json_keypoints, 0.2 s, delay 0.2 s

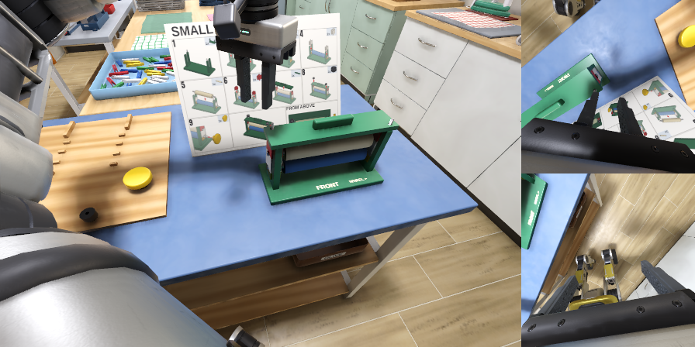R 297 -168 1120, 0 0 -100, 0 -100 0, 110. L 414 243 1067, 1 0 -100, 1 100 0, 33. Base. Head 32 47. Camera 108 42 1266, 58 36 -73, 53 -85 0
{"right": {"points": [297.1, -168.3, 1239.7, 296.9, -103.1, 1119.8, 296.9, -233.1, 1119.5]}, "left": {"points": [412.8, 243.0, 1187.2, 414.4, 269.5, 1067.2, 413.9, 216.3, 1067.2]}, "base": [0.0, 0.0, 0.000], "head": [0.559, 0.821]}

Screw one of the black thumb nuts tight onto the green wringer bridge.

{"right": {"points": [296.9, -168.1, 1240.0, 296.9, -103.1, 1120.1, 296.8, -233.1, 1120.0]}, "left": {"points": [346.9, 347.0, 1174.8, 333.8, 373.0, 1054.9, 359.4, 321.8, 1054.7]}, "base": [0.0, -0.1, 0.000]}
